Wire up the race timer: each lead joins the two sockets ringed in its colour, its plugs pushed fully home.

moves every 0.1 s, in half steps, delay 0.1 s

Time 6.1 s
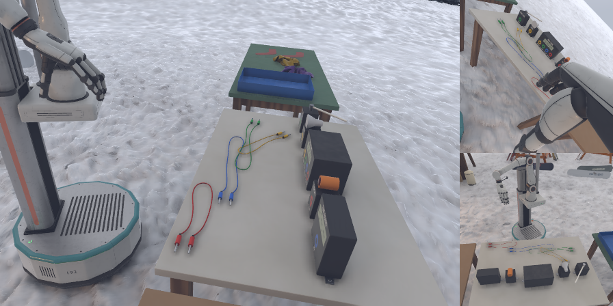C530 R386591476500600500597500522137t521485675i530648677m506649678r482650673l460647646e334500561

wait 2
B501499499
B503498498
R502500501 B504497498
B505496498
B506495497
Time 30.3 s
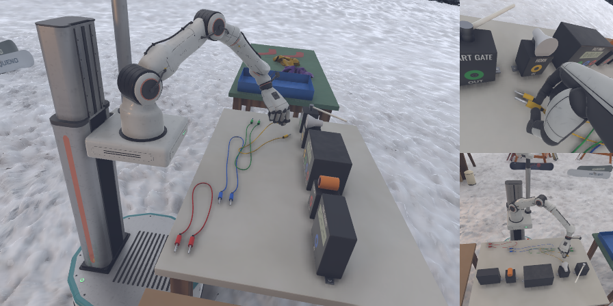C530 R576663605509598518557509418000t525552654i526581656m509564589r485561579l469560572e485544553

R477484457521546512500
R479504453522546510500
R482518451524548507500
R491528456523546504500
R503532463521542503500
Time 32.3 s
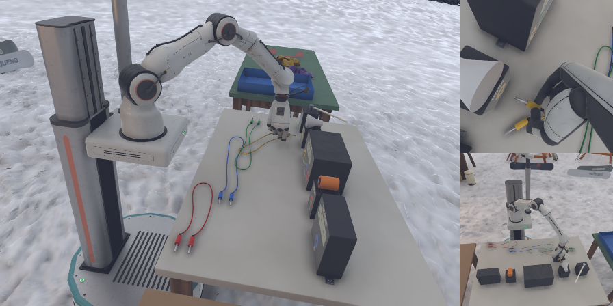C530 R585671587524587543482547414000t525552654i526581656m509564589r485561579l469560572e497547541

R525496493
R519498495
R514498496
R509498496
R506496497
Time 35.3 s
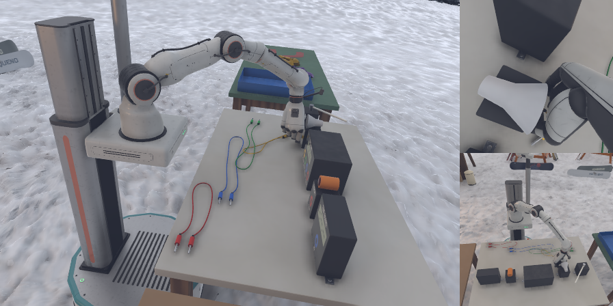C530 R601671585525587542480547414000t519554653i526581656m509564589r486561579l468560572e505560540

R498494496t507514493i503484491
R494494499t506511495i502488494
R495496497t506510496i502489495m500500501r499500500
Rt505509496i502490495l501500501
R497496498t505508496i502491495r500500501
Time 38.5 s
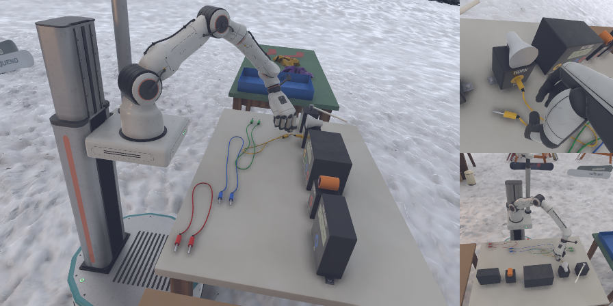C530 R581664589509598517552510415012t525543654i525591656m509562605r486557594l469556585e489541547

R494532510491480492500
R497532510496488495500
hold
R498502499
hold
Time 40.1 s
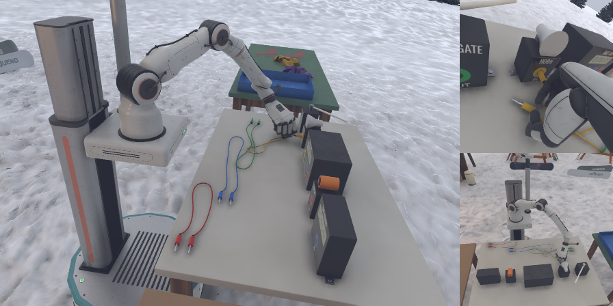C530 R586677596517598509564496424005t525547654i526583655m509562604r486557593l470556584e491554555

Rt500499501i499505503m500500503r500500502l500500502
Ri498509504m500500503l500500503
Rt499496502i498511505m500500503
Ri498510504m500500502l500499501
R506516490507496511500i498511505
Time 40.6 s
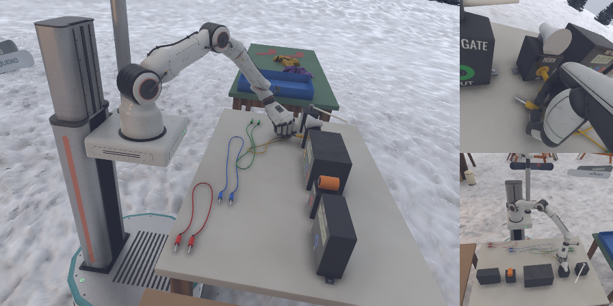C530 R586679597518598508565494424002t525548654i526580654m509561603r486557593l470556584e491556556

R506508490511502509500i498512505
R505498487514510504500i498512505
R504490486518516501500i498511504
R502484485519520499500i498511503
R502478485516518500500
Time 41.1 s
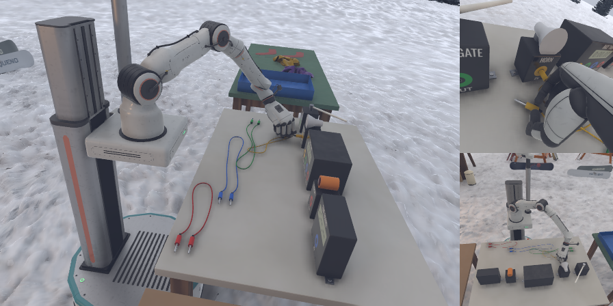C530 R586677598521597513559499419004t524548655i525585657m509561605r486557593l469555584e491554555

R503478488512514500500
hold
R500492496i500502500
Ri500501499
Ri500499499
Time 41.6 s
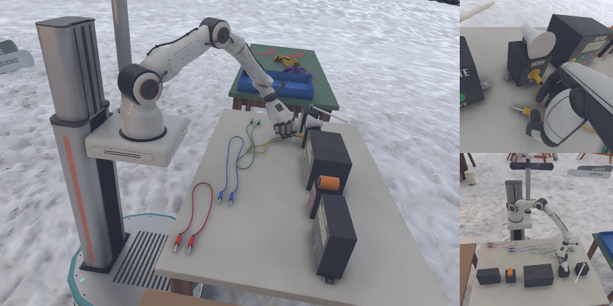C530 R587674597523595518550504414008t524548654i524591659m509561605r486557593l469555584e491551553

R500496496501500498500i500498499
R501500498498504492500i500498499
R499506502495504488500i500498499
R498518503497502494500i500498499
R497524501i500497499
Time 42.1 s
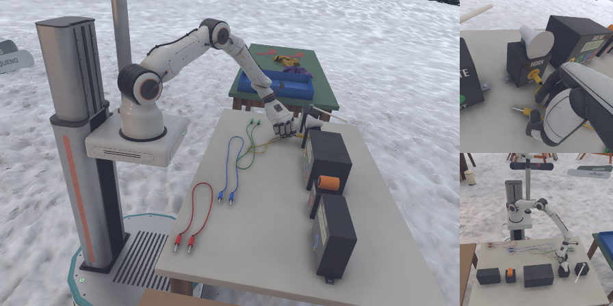C530 R587675597529594516549500413006t524548654i525589657m509561605r486557593l469555584e490554555

R496518502
R495508504i500497499
Ri500497499
R496502502
R496502502i500498500
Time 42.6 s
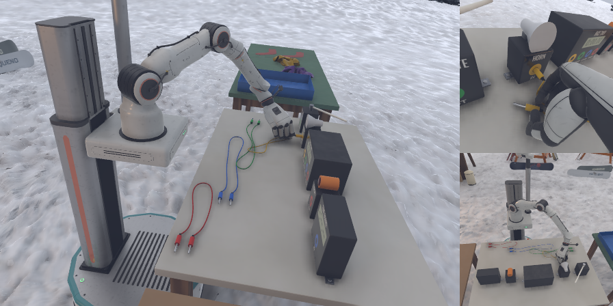C530 R587679597529594516548500412005t524548654i525586656m509561605r486557593l469555584e491556556

R496504502
R497504501
R497504501
R498506499
R498506499
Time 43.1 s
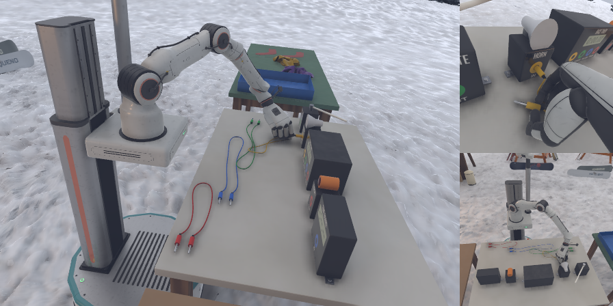C530 R587680598528594516548500412004t524548654i525585656m509561605r486557593l469555584e491557556

hold
hold
Rt500503500i500496500
Rt500504500i500495500
Rt500504500
Rt500504500i500500499
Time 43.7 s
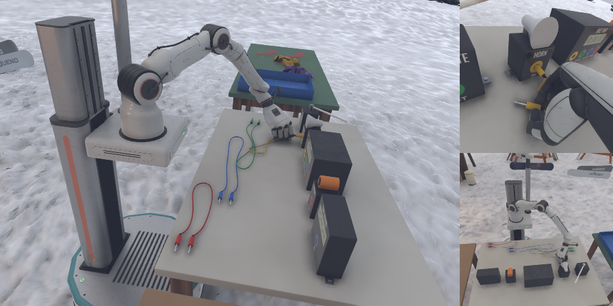C530 R587681598529594516548500412001t524551655i525584657m509561605r486557593l469555584e491558557

Rt501502499i501496498m500501500
R497504498t501506497i502491496m500500496r500500496l501501497
Rt501510494i502487494l501501496
R498502499t501510495m500500495r500500496l502501496
Ri502488495m500500495r500500496l501501496
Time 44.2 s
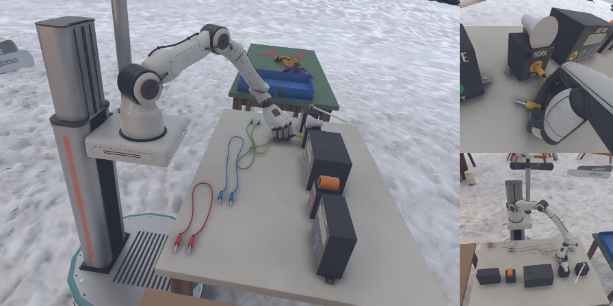C530 R587681598529594516548500412000t525553654i526582656m509561601r486557590l470556581e491558556

Rr500500496
Rm500500496r499501496l500501497
Rt501510495m500500496r499501496l500501497
hold
R497498501m500500496r500501496l500501497
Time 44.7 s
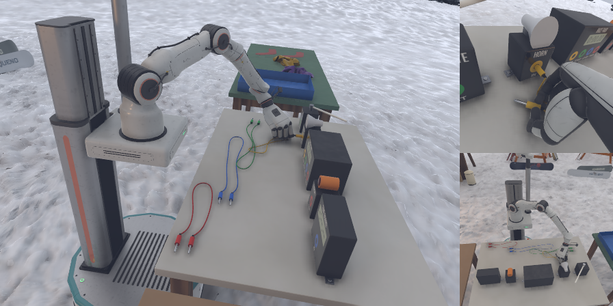C530 R587681598529594516548500412000t525553654i526582656m509562594r486558584l470558576e491558556

R497484498
R496464495m500501497r500501497l500501497
R494440490t501511495m500502498r500502498
R490424478500506500500
R479414456502518501500
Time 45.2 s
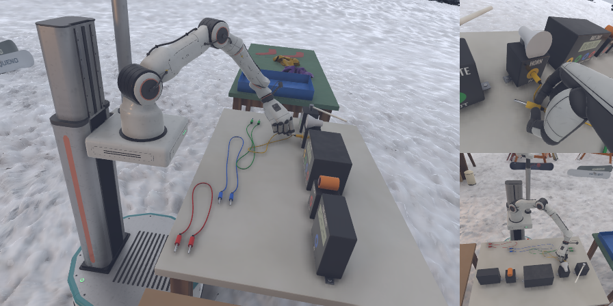C530 R586672597529594516548500412000t525553654i526581656m509563590r486560580l469559572e489552555

R469422434503532502500
R459446412505540503500
R451474396505546503500
R449498388505548503500
R452514387505546503500
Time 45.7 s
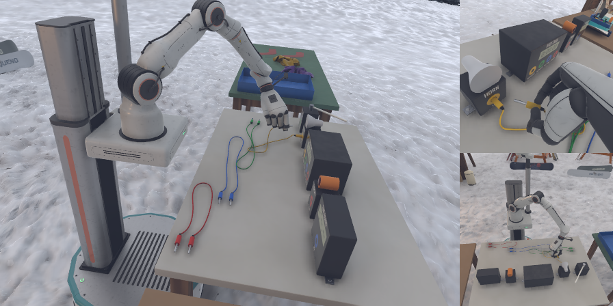C530 R576658575532594511517506402000t525553654i526581656m509564590r486560580l469559572e484535545

R462526390503546502500
R475534398503544502500
R496544415502534501500
R511548437502524501500
R522544462
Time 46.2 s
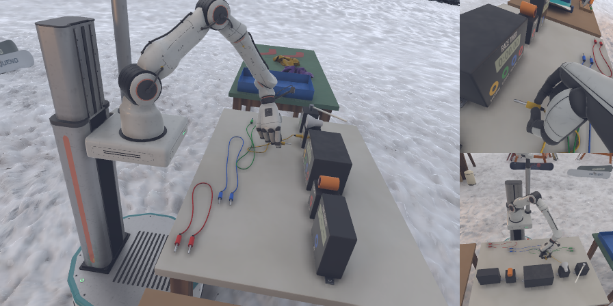C530 R571667548534594503480510402000t525553654i526581656m509564590r486560580l469559572e488533537

R523530481499504502500
R512514491
hold
hold
hold
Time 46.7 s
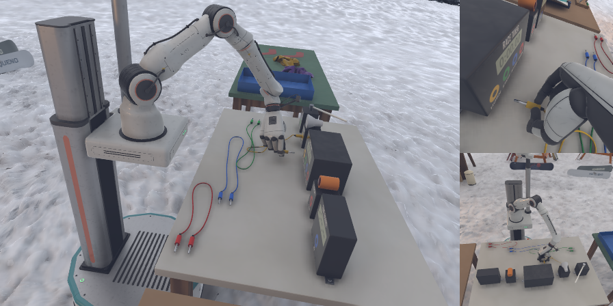C530 R575673545533594502476510403000t525553654i526581656m509564590r486560580l469559572e494539537

R510494499
R520490498
R525492496
R526496494
R526496494
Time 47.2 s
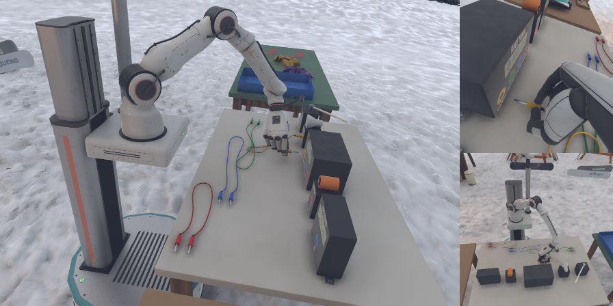C530 R581672544533594502476510403000t525553654i526581656m509564590r486560580l469559572e496541536

R522498494
R517498494
R514496496
R511498497
R508498498
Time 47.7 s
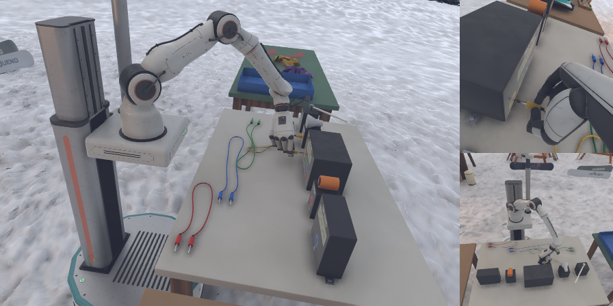C530 R586672544533594502476510403000t525553654i526581656m509564590r486560580l469559572e498543536

R505498496
R505498496
R504498498
R503496499
R501496498
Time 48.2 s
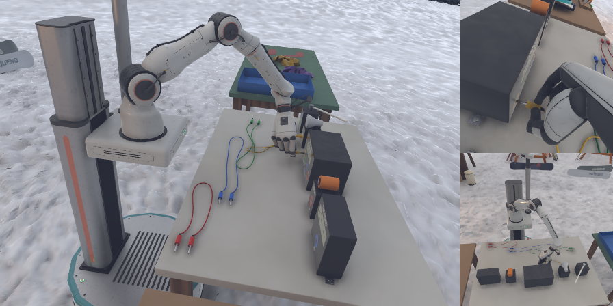C530 R588672543533594502477510403000t525553654i526581656m509564590r486560580l469559572e499545535

hold
hold
hold
R501498498t502519490i504481489r499501501l501500501
R508498498t504528483i506473482m500500501
R515498495t504529482i506472481m499500500r499501500
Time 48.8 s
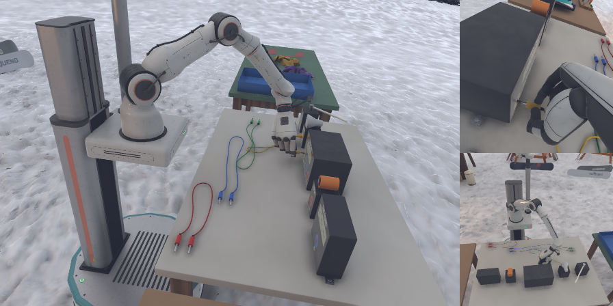C530 R588672543533594502477510403000t525553654i526581656m509564590r486560580l469559572e499545535

R520498493t504530482i506472481
R525498493m500500499l500500499
R526498494
R529496494
R524496495
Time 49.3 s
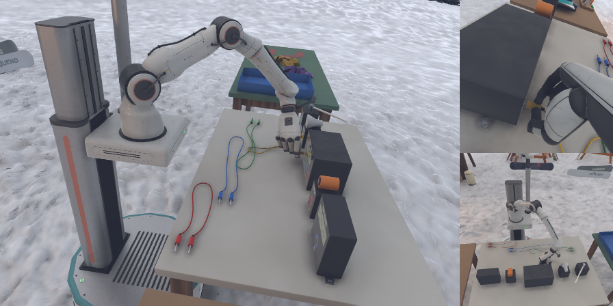C530 R593672542533594501476510403000t524553654i526580656m509564589r485561580l469559572e501548535

R522496494
R526496494
R525496493
R524496495
R522496494499498497500
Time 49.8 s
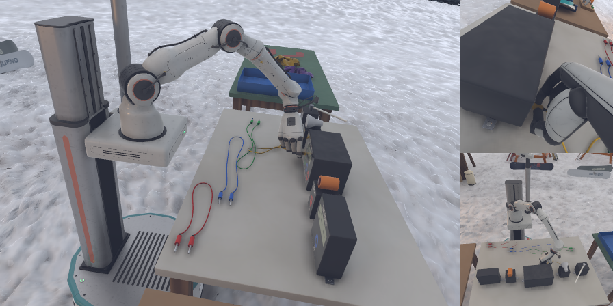C530 R595672542533594501476510404000t519554653i526581656m509564589r485561580l469559572e503550535

hold
R519496495501498498500
hold
hold
R516496496t509525486i505474484m500501499r500501499
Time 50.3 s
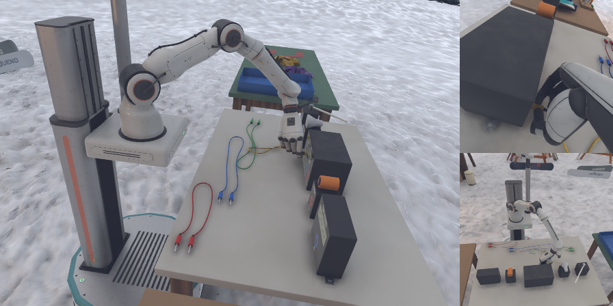C530 R595672542535594501475510404000t518554653i526581656m509564589r485561580l469559572e502550535

R509496496t509521489i504478487r500501498l500501499
R501496498t508517492i503481490m500501498
R497496498t507513494i502486492
R497496498t505511495i499488494
Rt504510496i496489494m500499501
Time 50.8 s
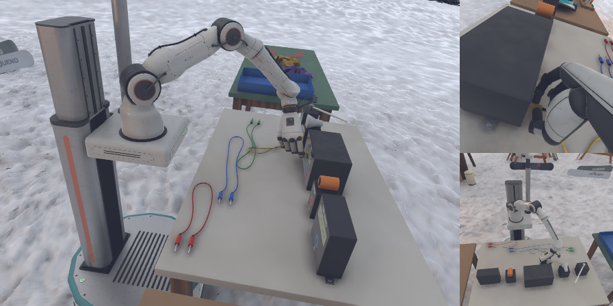C530 R595671542535594501476510404000t521553654i529581657m509565587r485562578l468560571e502549535

Rt505509496i501490495l501499501
Rt505509496i502491495
Rt505508497i502492496r500500501
R496498500i501492496
hold
R496498500t503507497
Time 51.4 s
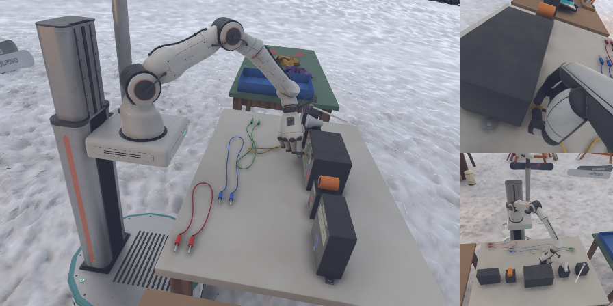C530 R594671542535594501476510403000t522552654i527580657m509564588r486562579l468559572e502548535

hold
Ri501493496
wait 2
Rt501504498i500496498
R498498499t499500500i500499500
Rt500499500i500501500
Rt500498500i500502500
Rt500498500i500502500
Rt500497500i500503500
Rt501494500i499507500m500498506r500497504l501498504
R497494498t501496500i499506500m500497510r500498504
